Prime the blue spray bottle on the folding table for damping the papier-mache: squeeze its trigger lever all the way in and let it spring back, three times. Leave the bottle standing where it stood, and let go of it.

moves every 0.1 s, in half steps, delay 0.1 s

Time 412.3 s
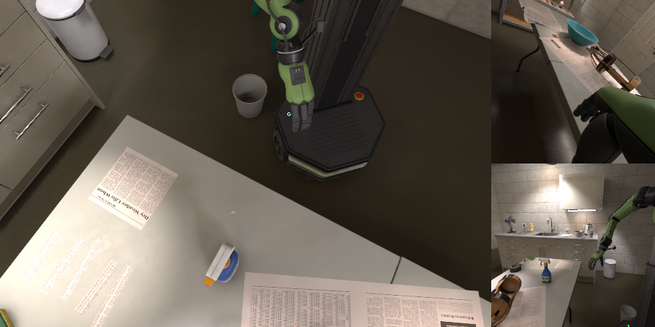C568 R535692363500600500527500404096t515488623i521606624m504606625r487607622e489599431

hold
Rm500498500
Ri498500500m500481499r500489501
Ri496500500m500456485r500458494
Ri495500500m502445462r502437467
Rm502459456r503450448
Ri498500500m502483469r502478458
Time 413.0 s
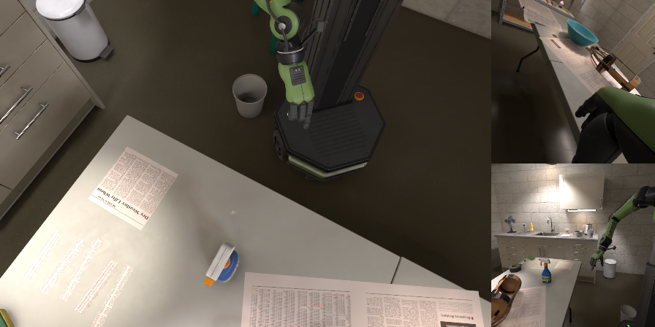C568 R535692363500600500527500404076t515488623i517605624m505552599r488550602e489599431

Rr501496479
Rm500499494r500499493
Rm500500496r500500495
R499496492499494504500r500501496
R493492479493484511500
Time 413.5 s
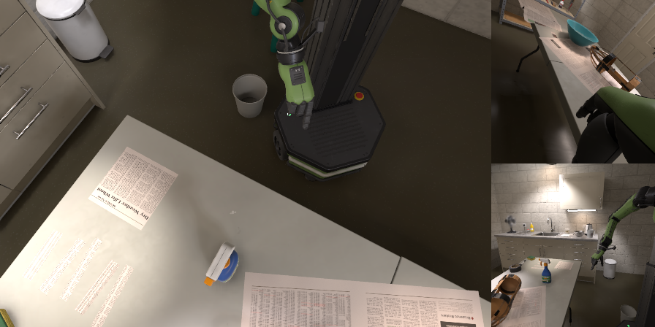C568 R535692363500600500527500404072t515488623i515605624m506544575r490540567e489599431

R489486461488472518500
R485480446483462526500
R481472430478452535500
R475464419475444542500
R472460413474440546500
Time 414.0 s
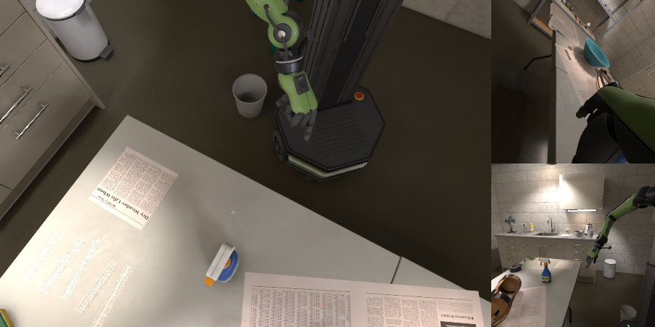C568 R530686349479596482558497419072t515488623i515605624m506544575r490540566e487597423

R470458411472438548500
R468458413470438548500
R469458415470438548500
R467454418470440550500
R465452420468442551500
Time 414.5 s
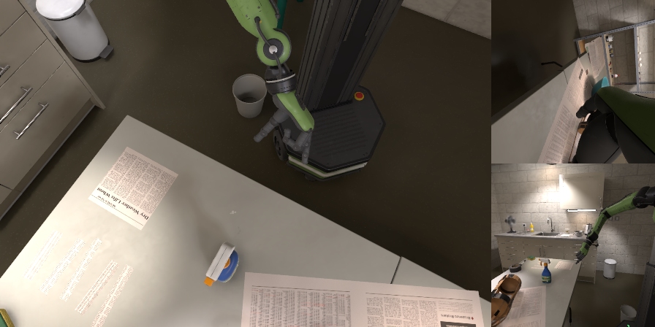C568 R521674324463572441591516463072t515488623i515606624m506544575r490540566e485589408

R464452422468442551500
R464448426469442553500
R462444428469444553500
R461440431467444553500
R461436434467444555500
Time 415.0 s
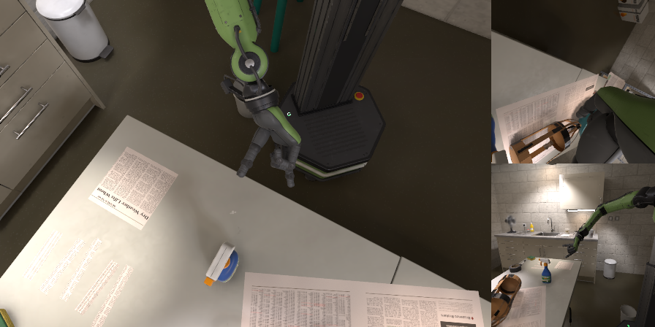C568 R511658302479534408583555501072t515488623i515606624m506544575r490540566e485581399

R460432439465446555500
R458428443465448555500
R459424449465448555500
R460418453465450555500
R460412457463450557500
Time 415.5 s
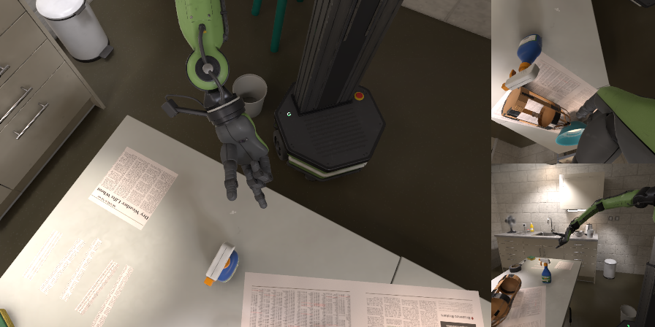C568 R502637286520502402541591510072t515488623i515606624m506544575r490540566e486572391

R461408461463452559500
R461404465463454559500
R462398471463456559500
R464394474464456561500
R465392478464458563500
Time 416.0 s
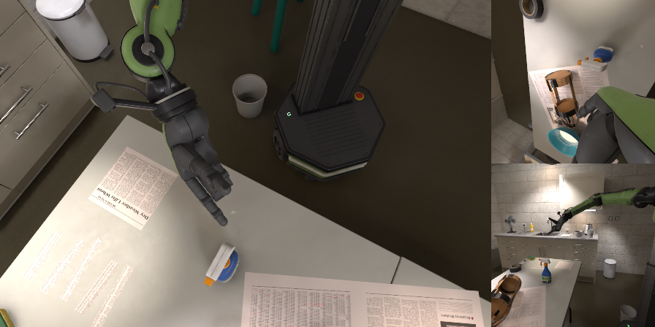C568 R492611277562495422487598483072t515488623i515606624m506544575r490540566e488561385

R467388482464460563500
R468386486464462565500
R468382490464464565500
R473390493468468561500
R479404497471474554500
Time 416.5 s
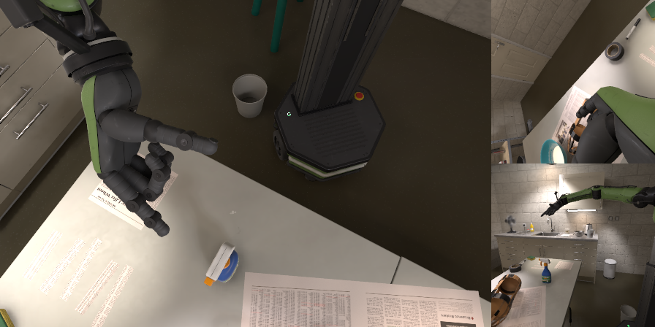C568 R484581274583519447449565444072t515488623i515606624m506544575r490540566e493548379

R484422498476478546500
R488436500483484537500
R492452501488488528500
R494466501490492519500
R498480500493496511500
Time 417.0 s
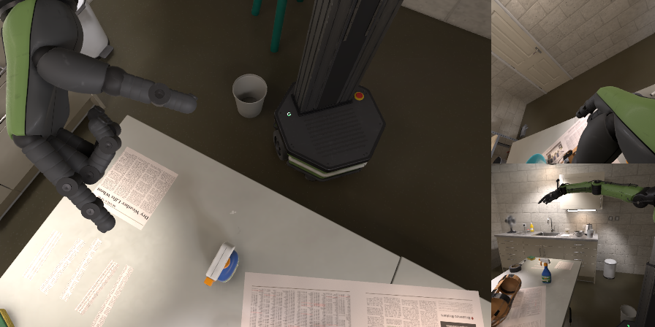C568 R480564275580541456442533426072t515488623i515606624m506544575r490540566e497541375

hold
hold
R500500500500500500500
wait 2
R502506500
R502514500e500514500
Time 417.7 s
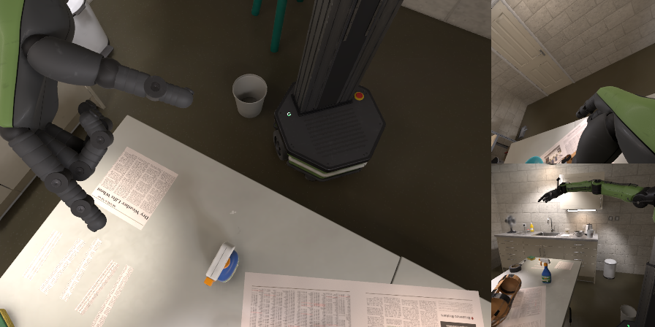C568 R480562274579543456442529424072t515488623i515606624m506544575r490540566e498540375

R500524502e500526500
R500532500e502536500
R500540500e500540500
R500548500e498544500
R500552500e496546503
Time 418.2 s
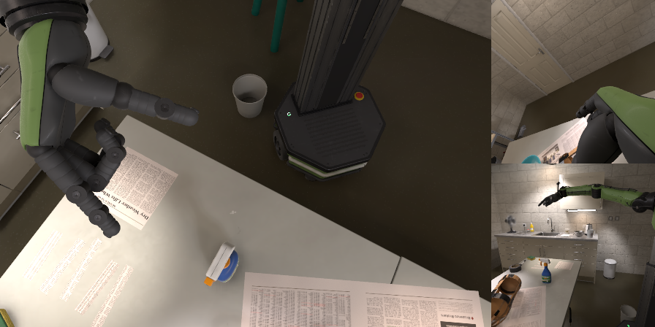C568 R480571274579543456442529424072t515488623i515606624m506544575r490540566e498547375

R502548502e498544500
R502540502e500542500
R502542500e500542500
R502540500e500540500
R500540500e500540500
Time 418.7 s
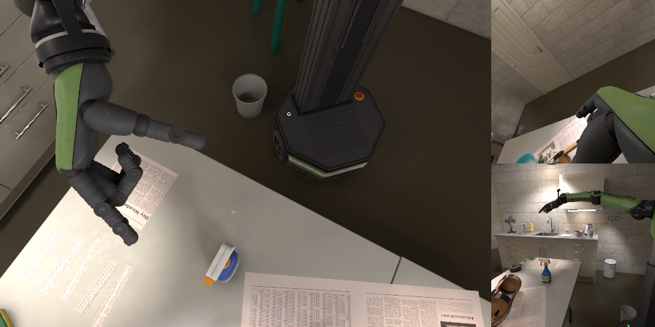C568 R480584274579542456442529424072t515488623i515606624m506544575r490540566e497559376

R500538502e500540500
R500542502e500542500
R500540500e500542500
R502542500e500542500
R502538500e502540500
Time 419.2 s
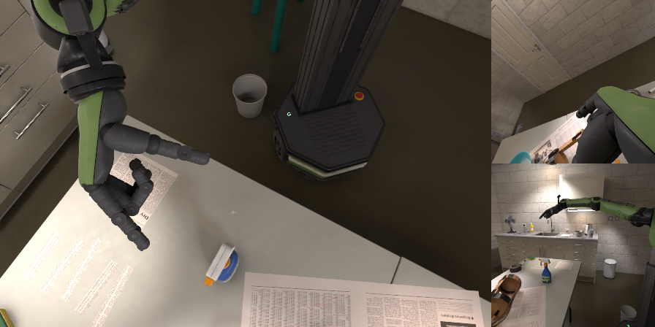C568 R480595275579542456442529424072t515488623i515606624m506544575r490540566e497570376

R502540500e500540500
R500538500e500540500
R500540502e500542500
R500544502e500544500
R502542500e500542500
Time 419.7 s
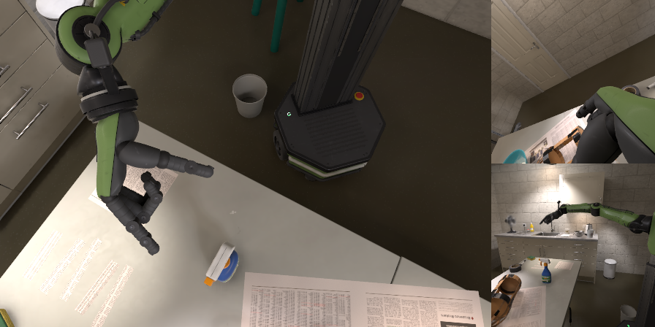C568 R480606275579543456442529424072t515488623i515606624m506544575r490540566e497581376

R502542500e500542500
R502540500e500542500
R500542500e500542500
R500538500e500540500
R500538502e500540500
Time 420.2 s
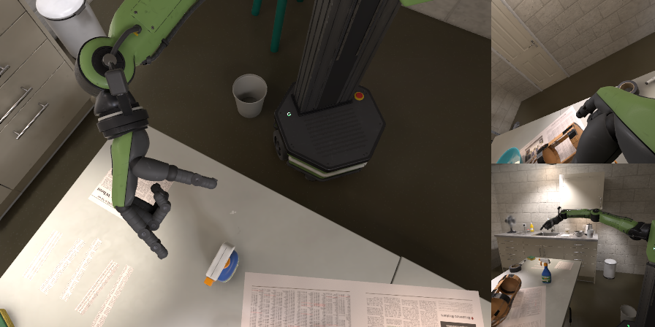C568 R480617274579543456442529424072t515488623i515606624m506544575r490540566e497593376

R500534502e502538500
R502528500e504536497
R502518500e502524498
hold
hold
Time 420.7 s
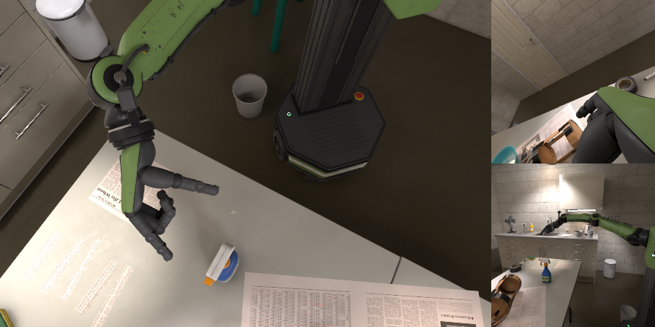C568 R480625274579542456442530424072t515488623i515606624m506544575r490540566e498602375

hold
hold
hold
R500502500
R500508500e500508500
R500516500e500518500
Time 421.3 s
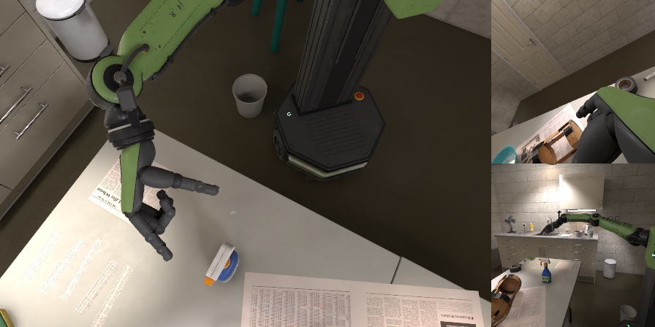C568 R480625275579543456442529424072t515488623i515606624m506544575r490540566e498602375

R500526500e500528500
R500534500e500534500
R502542500e500540500
R502550500e498544500
R500550500e498546502
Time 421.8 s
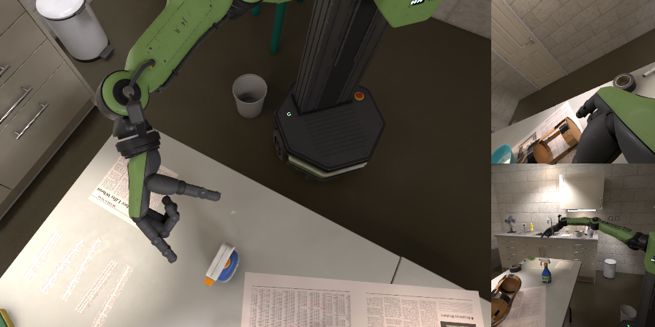C568 R480634274579543456442529424072t515488623i515606624m506544575r490540566e498610375

R500548502e498544500
R500544502e500542500
R502538500e500540500
R502538500e502540500
R502540500e500542500
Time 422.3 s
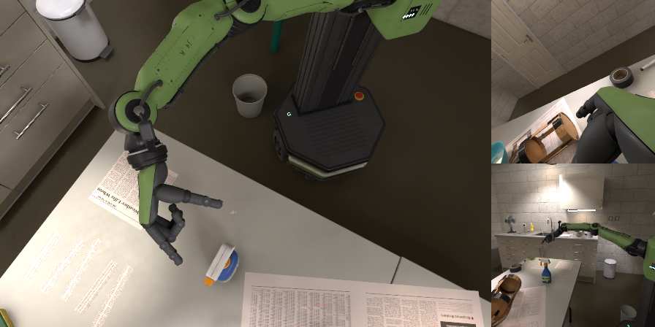C568 R480646275579542456442529424072t515488623i515606624m506544575r490540566e497622376

R500544500e500542500
R500540500e500540500
R500538502e500540500
R502540502e500542500
R502544500e500544500
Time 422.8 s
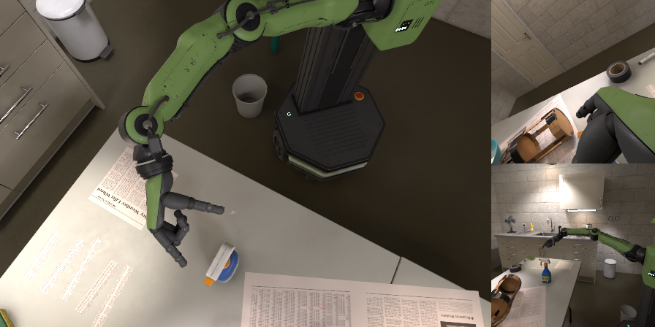C568 R480658275579542456442529424072t515488623i515606624m506544575r490540566e497633376

R500544500e500544500
R500542500e500542500
R500538500e500540500
R502538500e500540500
R502542500e500542500
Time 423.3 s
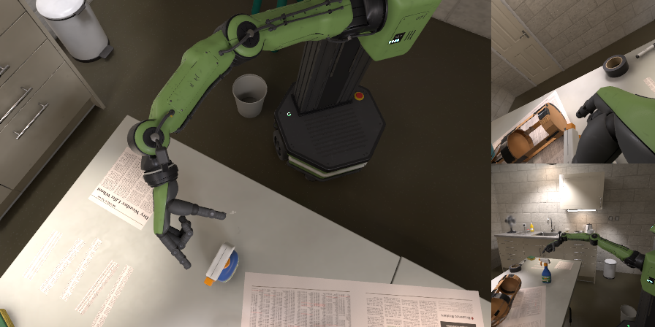C568 R480669274579542456442529424072t515488623i515606624m506544575r490540566e497645376

R500544500e500542500
R500540502e500540500
R500538502e500540500
R500538500e500540500
R500538500e500540500
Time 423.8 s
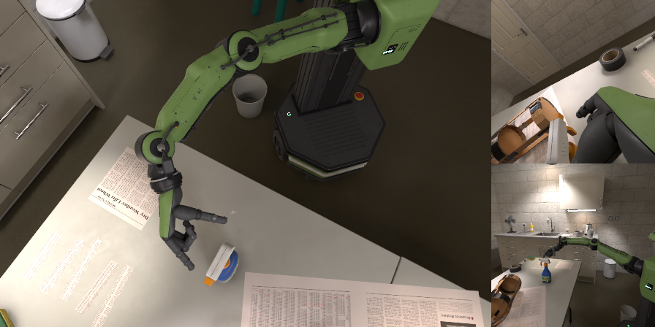C568 R480680275579542456442529424072t515488623i515606624m506544575r490540566e497656376

R502534500e502538498
R502526500e504534497
R500516500e502524498
R500508502
hold
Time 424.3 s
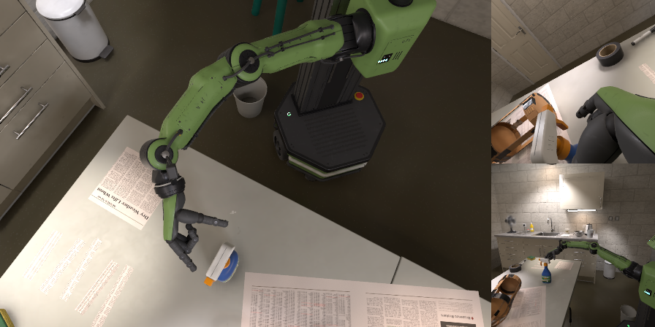C568 R480688275579543456442529424072t515488623i515606624m506544575r490540566e498665375

hold
hold
R510504487501500504500
R519506475501502508500
R526508470501502510500
R528510470501502510500
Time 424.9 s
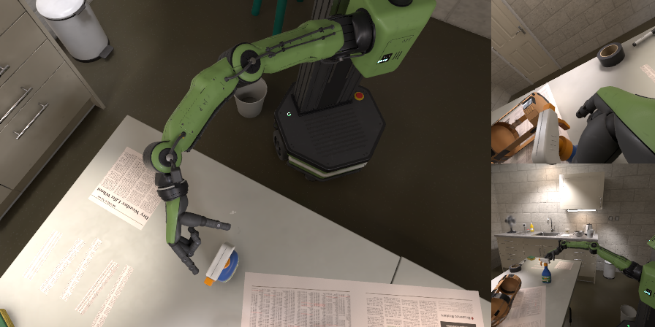C568 R482688272577545455440528425072t515488623i515606624m506544575r490540566e499664374

R527510474501502508500
R525508479503502506500
R520506485
R515504490
R507502495500500502500
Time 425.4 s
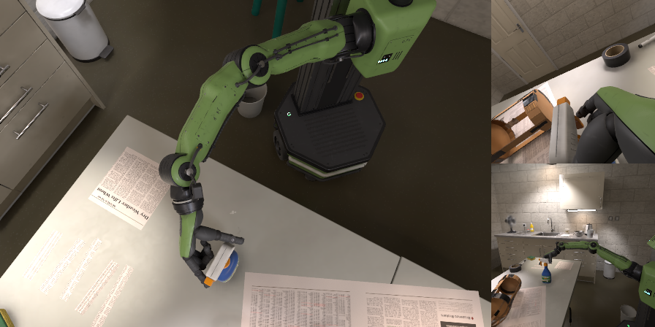C568 R488691266574550455438526426072t515488623i515606624m506544575r490540566e502662371

hold
hold
hold
Ri500492502
Ri500489502
Ri500488501
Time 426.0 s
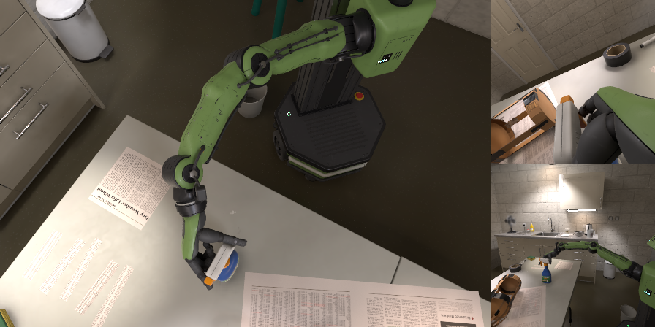C568 R489691265574551455438525426071t515488623i515603624m506544575r490540566e503661370

Rt500518504i500486503m500500498r500500499
Rt501538504i501471502m500500497r500500497
Rt501552500i502455497m500500497
R502502502502500500500t501543499i502455496m500500497r500500497
R500502502504498499500t501542497i504458491m500500497r500500497
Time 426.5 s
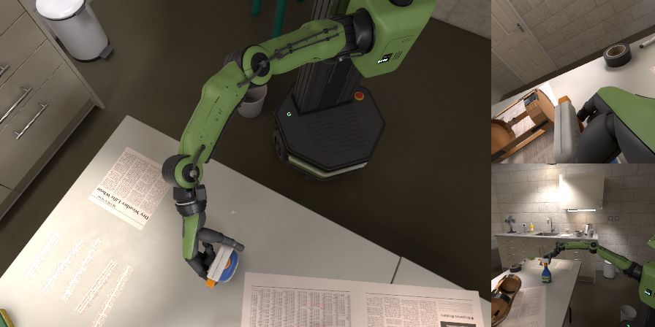C568 R489691265574551456438525426049t516502626i515588627m506544572r490540563e503661370

R501502504506498499500m500500497
R503502504506498499500t501542497m500500497r500500497
R503500504506498501500i502461492m500500497
Ri502460492m500500497r500501497
hold
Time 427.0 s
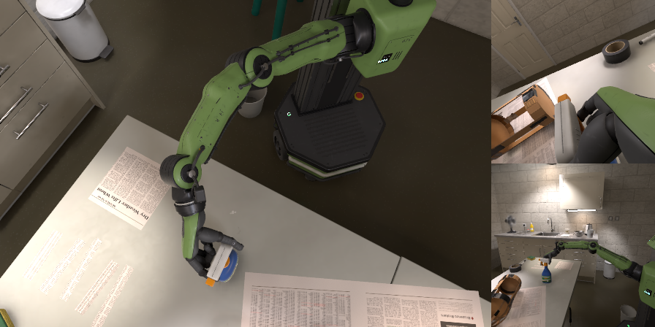C568 R489691266574553459439529426047t515504626i517587626m506544567r490540559e504661369

Rt503540497m500500497r500501498
hold
R502502498498500498500t501520501i500478499m500500499
R501502494492502499500t499500500i500499500m500500502r500500501
R499502494492502499500t499499500i500501500
